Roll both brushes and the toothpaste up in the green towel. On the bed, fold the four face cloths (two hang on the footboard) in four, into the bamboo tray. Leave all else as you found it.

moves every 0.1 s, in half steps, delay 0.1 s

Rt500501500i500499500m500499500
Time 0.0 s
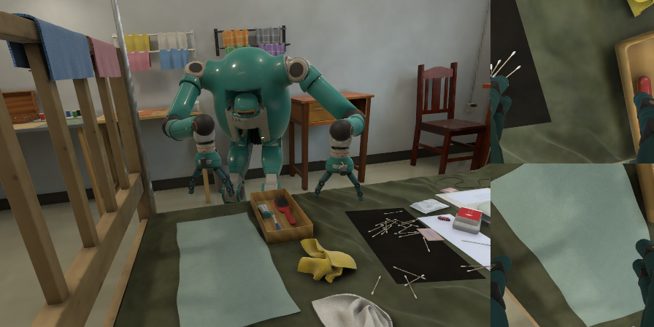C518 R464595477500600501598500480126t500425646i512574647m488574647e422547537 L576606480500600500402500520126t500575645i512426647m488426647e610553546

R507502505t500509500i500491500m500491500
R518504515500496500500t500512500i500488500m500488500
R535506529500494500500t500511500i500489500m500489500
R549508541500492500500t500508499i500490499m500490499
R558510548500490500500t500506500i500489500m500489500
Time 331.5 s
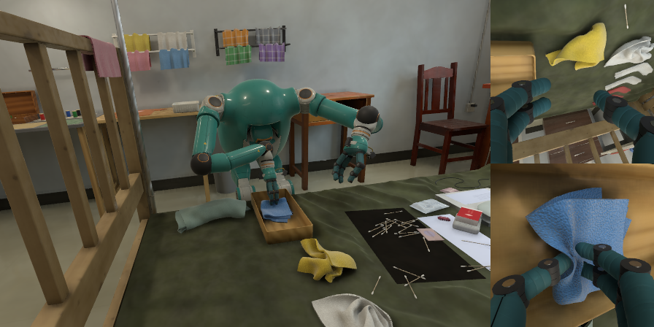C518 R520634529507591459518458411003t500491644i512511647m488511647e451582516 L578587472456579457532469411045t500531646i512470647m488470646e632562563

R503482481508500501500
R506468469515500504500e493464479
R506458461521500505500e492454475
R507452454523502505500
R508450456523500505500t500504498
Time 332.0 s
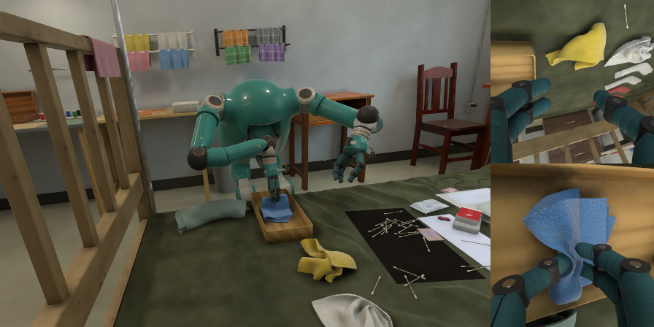C518 R521625520504596472518472406003t500490645i512511647m488511647e449573511 L578587472456579457532469411045t500531646i512470647m488470646e632562563

R508448460521496503500
R509448462517492504500
R509448462515490504500
R509448462513488504500i500495498
R509446462513488504500
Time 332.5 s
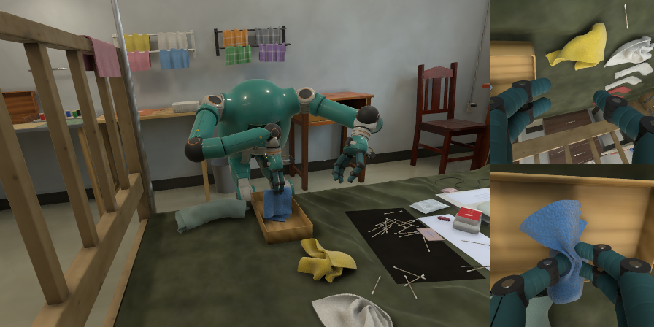C518 R524611510502599488526488404003t500490645i512511646m488510646e450563507 L578587472456579457532469411045t500531646i512470647m488470646e632562563

R509446464513488504500
R509446464512488502500e512452484
R509448466510488503500e512438484
R509446466508488503500e514442486
R510446468505488503500e517454491
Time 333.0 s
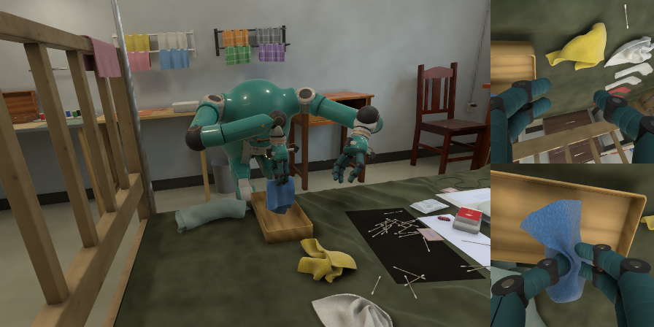C518 R527596501500600499536499407003t500490645i512510646m488510646e453550503 L578587472456579457532469411045t500531646i512470647m488470646e632562563

R510448468502486502500e515448492
R511444468500486500500e511446494
R510444468500486500500e514456496
R510446470500484500500e516462498
R512446470500484500500e516450498
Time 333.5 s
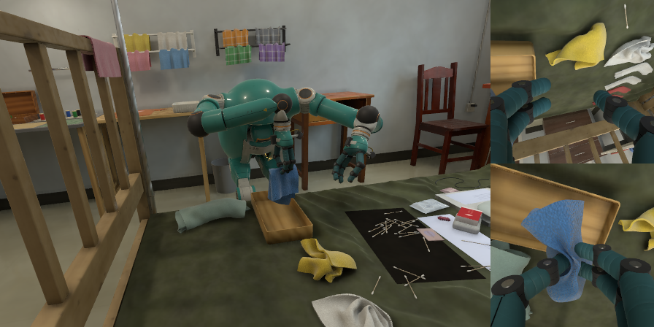C518 R529582492500600500548500412003t500490645i512510646m488510646e457537502 L578587472456579457532469411045t500531646i512470647m488470646e632562563

R511444468500486500500e516446500
R510444468500486500500
R510446472500486500500e521456503
R512446472498484500500e523450505
R512444470498484500500e525454506
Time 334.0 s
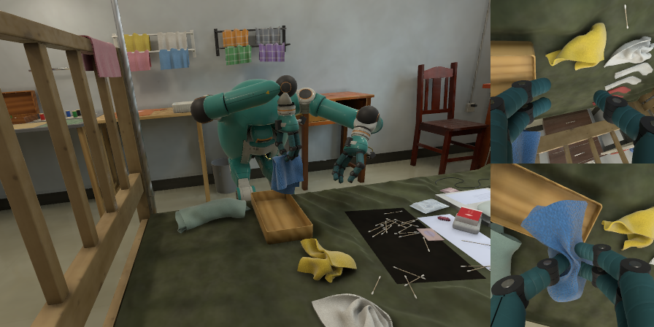C518 R532567484500600500560500420003t500490645i512510646m488510646e462524502 L578587472456579457532469411045t500531646i512470647m488470646e632562563

R510444472500486500500e525456508
R510446472500486500500e528452510
R510450474500486500500e530458510
R511456478500488500500
R508464483498492500500
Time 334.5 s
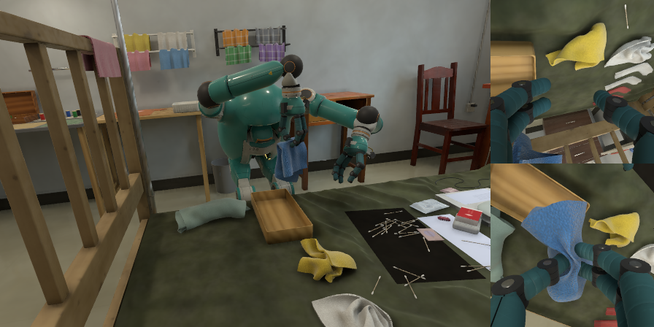C518 R535553476500600500570500428003t500490645i512510646m488510646e469514505 L578587472456579457532469410045t500531646i512470647m488470646e632563563

R504474489498494500500
R501488496
hold
hold
hold
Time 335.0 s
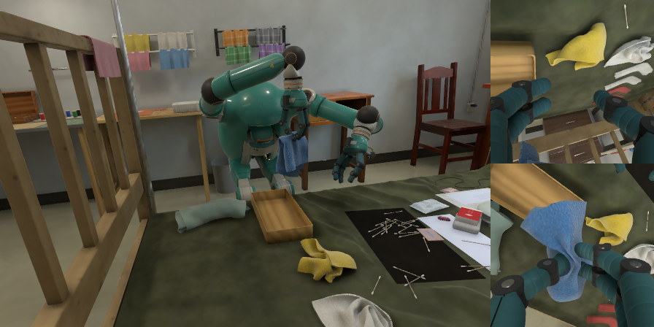C518 R536549475500600500572500430003t500490645i512510646m488510646e472512506 L578587472456579457532469411045t500531646i512470647m488470646e632563563

hold
hold
hold
hold
hold
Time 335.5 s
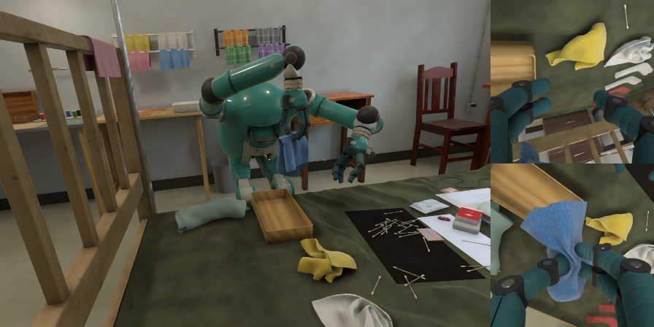C518 R536549475500600499572500430003t500490645i512510646m488510646e472512506 L578587472456579457532469411045t500531646i512470647m488470646e632563563

hold
hold
hold
hold
hold
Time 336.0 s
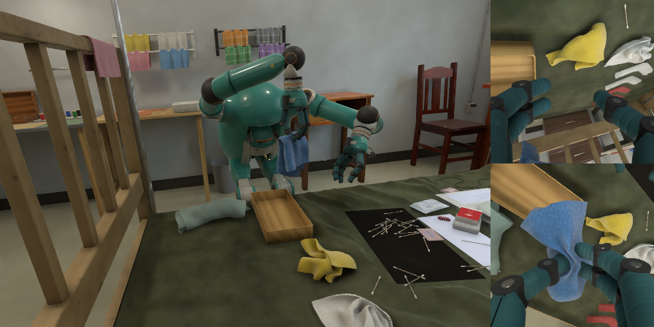C518 R536549475500600499571500430003t500490645i512510646m488510646e471512506 L578587472456579457532469411045t500531646i512470647m488470646e632563563

hold
hold
hold
hold
hold
L502500500499496504500t500495500i500505500m500505500
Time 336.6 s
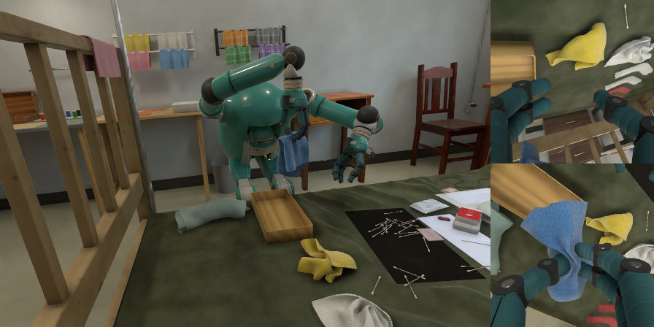C518 R536549475500600499571500430003t500490645i512510646m488510646e471512506 L578587472456579457532469411045t500531646i512470647m488470646e632563563

L506500499499490508500
L508500501498482512500t500498500i500501500m500501500
L510500501498476514500t500493498i500506499m500505499
L510500501498474516500t500499500i500501500m500500501
L510500501497474519500t500494498i500506498m500505499
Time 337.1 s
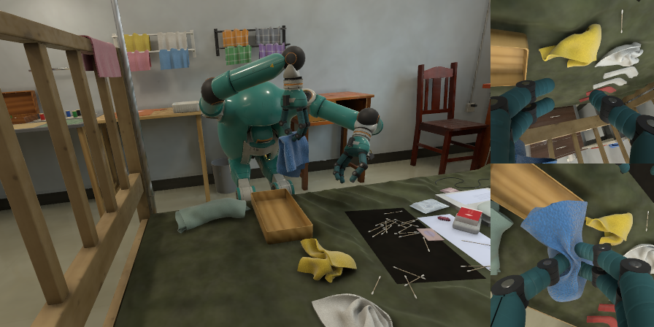C518 R536549475500600500571500430003t500490645i512510646m488510646e471512506 L580587472456573448550473418032t500524645i512476646m488475646e634566568

L508500501497474519500t500502501i500499500m500500501
L508500501497474519500
L507500503497476519500m500499500
L505500503499476518500
L505500503499474518500
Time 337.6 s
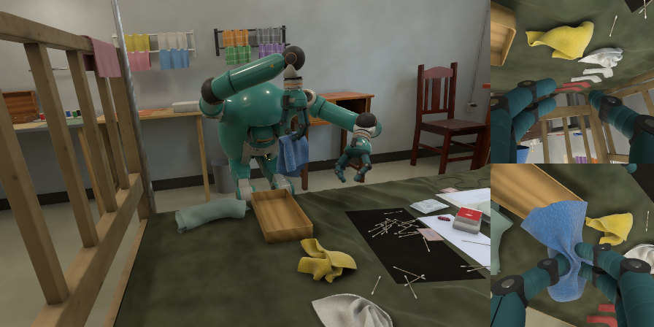C518 R536549475500600500571500430003t500490645i512510646m488510646e471512506 L582586472457564436572482433034t500526646i512475646m488475646e637570575

L503500504497474519500
L503500504497476519500
L501498504499476518500
L501498504498474516500
L501498504496476517500
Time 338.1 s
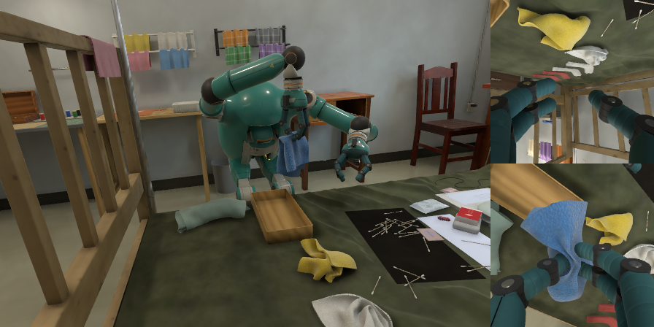C518 R536549475500600500571500430003t500490645i512510646m488510646e471512506 L582586473464556425588494453034t500526646i512475646m488475646e636576580

L501498504488482516500
L499498506480490515500
L499496506476496514500
L497494507473500512500
L497492508471500512500
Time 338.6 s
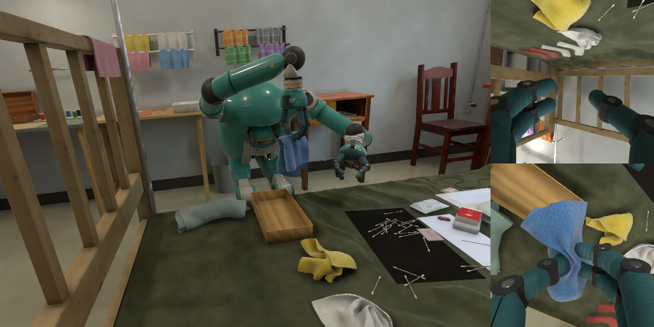C518 R536549475500600500571500430003t500490645i512510646m488510646e471512506 L582584474465539415592500462034t500526646i512475646m488475646e635584586

L496490511469500513500
L494490511469500511500
L494492511469500513500
L494492513471500512500
L492492515471500512500
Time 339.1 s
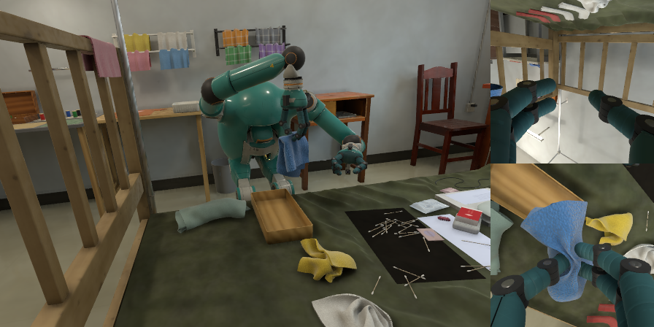C518 R536549475500600500571500430003t500490645i512510646m488510646e471512506 L581581477462508408592500462034t500526646i512475646m488475646e629595598

L488490518469500513500
L488492518469500513500e476520528
L485494522471500512500
L483494525471502510500
L481500525473506510500
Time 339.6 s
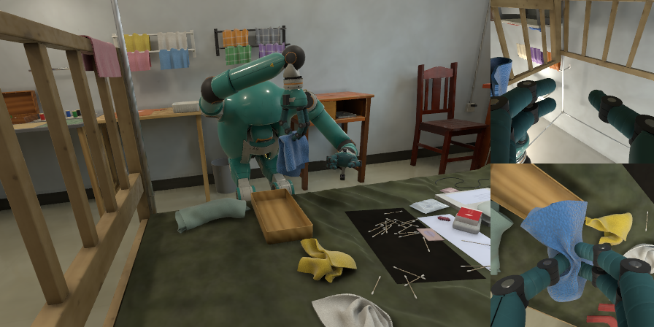C518 R536549475500600499571500430003t500490645i512510646m488510646e471511506 L577578483462478410592499461034t500526646i512475646m488475646e623601605

L479500523477510511500
L477502526483518511500
L475502526487526508500
L472504528489528508500e545448473
L468506529489528508500e530460473
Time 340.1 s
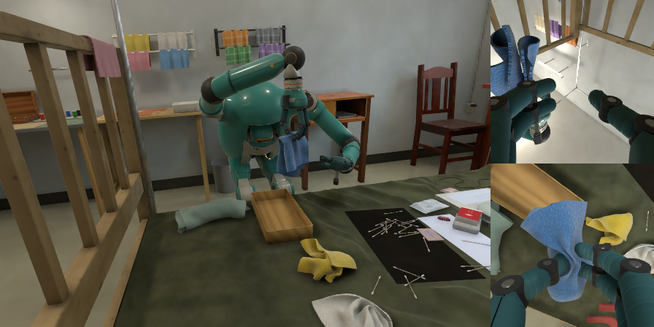C518 R536549475500600499571500430003t500490645i512510646m488510646e471511506 L571578489452462421585500448034t500526646i512475646m488475646e628596604

L468510529489528506500
L470510527491524505500
L477508520494518503500
L484506514496514503500
L491502507
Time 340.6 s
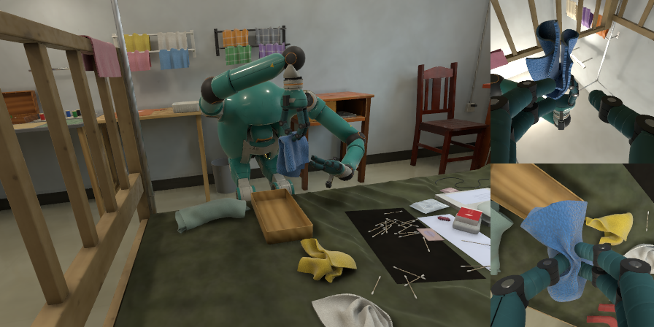C518 R536549475500600499571500430003t500490645i512510646m488510646e471511506 L563580496439454436573500431034t500526646i512475646m488475646e633590599

hold
hold
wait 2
L493508495498500500500t500499500
L485518492496500499500t500495499i500503500m500503500
L476528487494498499500t500498500i500502500m500502500
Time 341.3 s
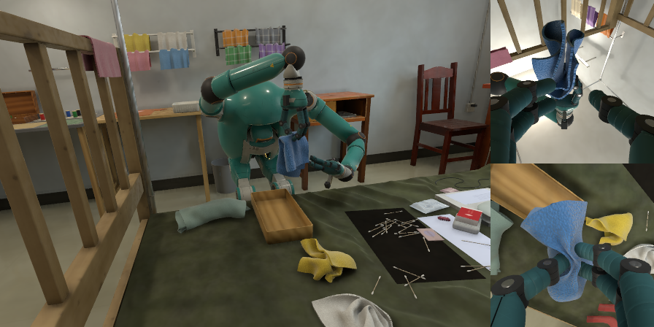C518 R536549475500600499571500430003t500490645i512510646m488510646e471511506 L561581496438453438571499430033t500526646i512475646m488475646e631591596

L469534482494498499500t500494498i500505499m500504499
L465530481494500499500t500501500i500501500m500500501
L467522479494500499500
L467518479494498499500i500499501m500499501
L469512478493498497500
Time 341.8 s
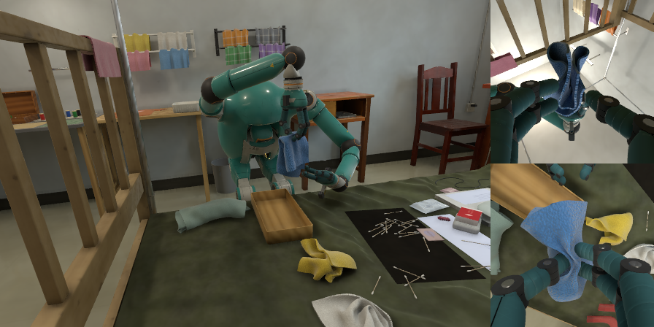C518 R536549475500600499571500430003t500490645i512510646m488510646e471511506 L553588491438449440572494431029t500523645i512478646m488477647e622598589

L471508478496498499500i500499500
L470500476496498499500
L470494474
L472484474
L474478475e488494473
